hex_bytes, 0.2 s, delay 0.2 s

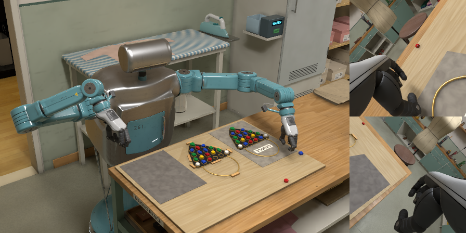R -194 815 1332, 0 100 0, 73 0 -69, 21, tips 17 21 107, 17 72 108, 6 44 74. L 482 963 1564, -1 100 0, -28 0 96, 22, tips 17 -21 107, 17 -72 108, 7 -44 74. Base. Camera 1842, 0 46 89, 100 -1 0

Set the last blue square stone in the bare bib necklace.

800800800800800800C738008008008008008008008008006C780C8A08157F8832C60800800800800800800800800800800800800
